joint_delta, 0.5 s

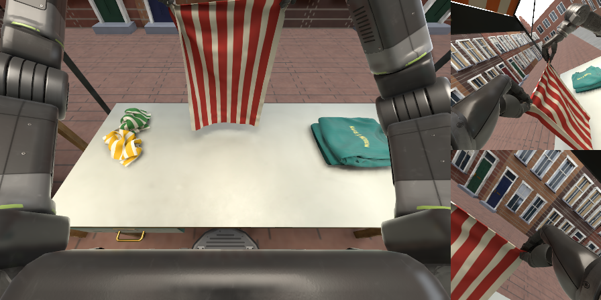R joints 89 29 -47 90 36 -78 37, 636 -157 1352, 57 5 -82, 82 7 57, 0, tips 15 42 125, 21 51 126, 5 49 126, -13 47 122, -28 49 109. L joints 96 25 -42 40 109 -78 -48, 638 157 1355, 23 -54 -81, -33 74 -59, 0, tips 10 -41 124, 21 -48 125, 1 -54 128, -13 -47 122, -27 -49 110. Torso joints 364. Base. Head 0 54. Camera 69 0 1446, 58 0 -81, 0 -100 0

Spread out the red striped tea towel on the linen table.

R491491499469479544494500t504532483i499481491m500490495r500501500l500500500 L491497499506477553513500t509468484i499517492m504515492r500499500l500500500 B500500500 E499500
